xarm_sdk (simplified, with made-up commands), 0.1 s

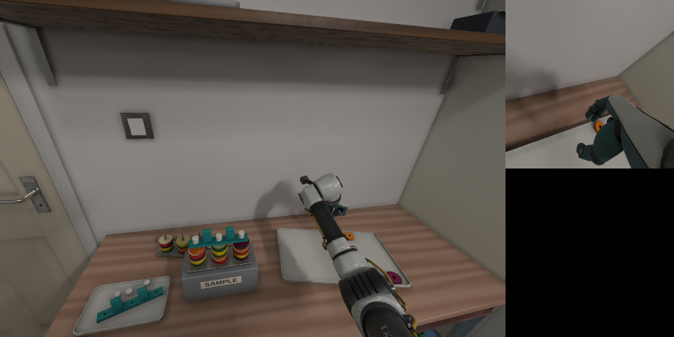R 487 -658 96, -1 1 -100, 21 -98 -1, 48, tips 15 15 124, 24 78 125, 7 78 125, -10 40 66, -22 39 60. Base. Camera 111 -54 622, 76 -48 -45, -52 -86 4
arm.set_servo_cartesian([486.5, -658.1, 95.5, -179.4, 0.2, 11.9])
arm.set_gripper_position(424)
arm.move_thumb(15.3, 15.3, 124.3)
arm.move_index(23.9, 78.1, 125.5)
arm.move_middle(6.6, 78.2, 124.9)
arm.move_ring(-10.1, 40.3, 65.8)
arm.move_little(-21.6, 39.1, 59.6)
base.move(0.0, 0.0, 0.0)

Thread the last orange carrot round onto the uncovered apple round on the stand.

arm.set_servo_cartesian([459.4, -709.6, 71.1, -179.6, -0.1, 11.4])
arm.set_gripper_position(427)
arm.move_thumb(15.2, 14.7, 124.4)
arm.move_index(23.9, 78.7, 125.5)
arm.move_middle(6.2, 78.4, 125.3)
arm.move_ring(-10.1, 40.5, 65.7)
arm.move_little(-21.0, 39.1, 59.5)
base.move(0.0, -0.1, 0.0)
